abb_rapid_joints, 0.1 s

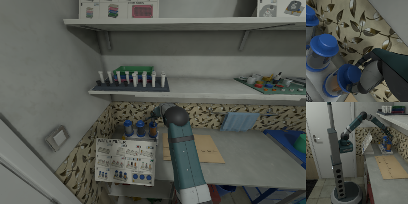R joints 5 40 87 16 0, 727 -48 199, 0 0 -100, 100 -10 0, 34, tips 12 13 124, 19 79 125, 6 45 69. Torso joints 731. Base. Camera 27 149 847, 83 -23 -50, -27 -96 0
MoveAbsJ [5.4,40.2,86.6,16.1,0.1], vmax, fine, tool0;
g_MoveTo 34.1;
Set_thumb [12.2,13.1,124.2];
Set_index [18.7,79.3,125.4];
Set_middle [6.3,45.1,68.7];
Set_torso [730.8];
Set_base [0.0,0.0,0.0];

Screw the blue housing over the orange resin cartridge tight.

MoveAbsJ [5.5,40.3,86.5,16.1,0.1], vmax, fine, tool0;
g_MoveTo 22.3;
Set_thumb [-8.3,22.2,123.8];
Set_index [37.1,71.1,125.5];
Set_middle [6.3,45.1,68.1];
